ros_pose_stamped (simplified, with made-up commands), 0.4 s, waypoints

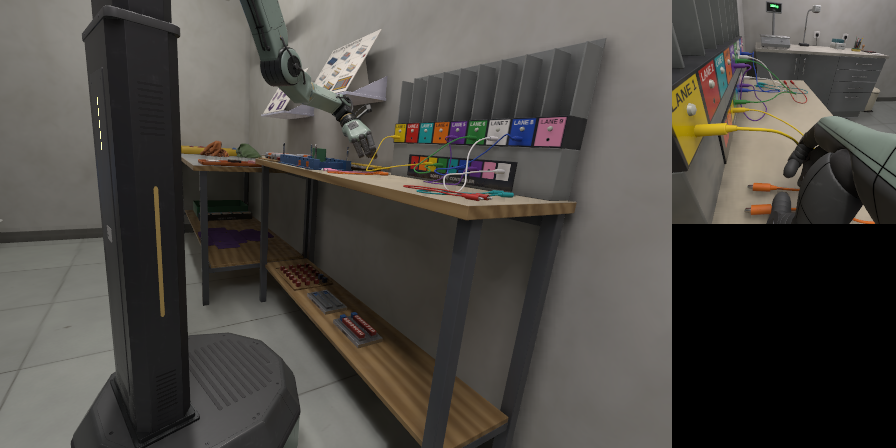R 630 -52 905, 38 -33 -87, -66 -75 0, 11, tips 22 35 129, 23 78 131, 8 52 89, -13 48 79. Base. Camera -310 -827 934, 69 69 -23, 72 -69 7
pose: {position: {x: 0.6302, y: -0.0524, z: 0.9048}, orientation: {x: 0.904, y: -0.340, z: 0.243, w: 0.091}}
gripper: {position: 0.0107}
thumb: {thumb_x: 0.0221, thumb_y: 0.0353, thumb_z: 0.1290}
index: {index_x: 0.0232, index_y: 0.0778, index_z: 0.1311}
middle: {middle_x: 0.0077, middle_y: 0.0524, middle_z: 0.0893}
ring: {ring_x: -0.0133, ring_y: 0.0483, ring_z: 0.0793}
base: {forward: 0.0000, left: 0.0000, turn_left: 0.000}

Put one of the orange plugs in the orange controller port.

pose: {position: {x: 0.6412, y: -0.0595, z: 0.8484}, orientation: {x: 0.903, y: -0.344, z: 0.242, w: 0.093}}
gripper: {position: 0.0105}
thumb: {thumb_x: 0.0215, thumb_y: 0.0346, thumb_z: 0.1293}
index: {index_x: 0.0232, index_y: 0.0776, index_z: 0.1310}
middle: {middle_x: 0.0076, middle_y: 0.0525, middle_z: 0.0896}
ring: {ring_x: -0.0133, ring_y: 0.0483, ring_z: 0.0794}
base: {forward: -0.0001, left: 0.0000, turn_left: 0.000}
